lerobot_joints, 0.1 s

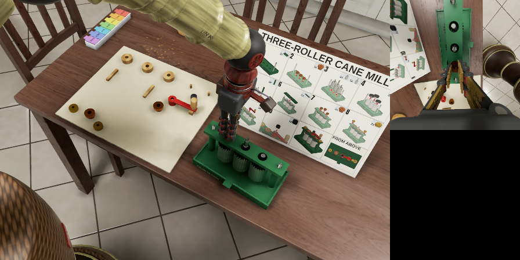R joints -4 31 27 78 0 43 -115, 676 46 163, 0 0 -100, -88 -48 0, 17. Torso joints 258. Camera 356 -373 898, 26 51 -82, 90 -44 1
{"j1.pos": -3.9, "j2.pos": 30.9, "j3.pos": 27.2, "j4.pos": 78.3, "j5.pos": 0.3, "j6.pos": 43.4, "j7.pos": -114.9, "grip.pos": 13, "t1.pos": 258.0}

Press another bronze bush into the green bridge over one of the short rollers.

{"j1.pos": -3.9, "j2.pos": 31.8, "j3.pos": 27.6, "j4.pos": 78.0, "j5.pos": 0.2, "j6.pos": 42.4, "j7.pos": -114.9, "grip.pos": 13, "t1.pos": 257.8}
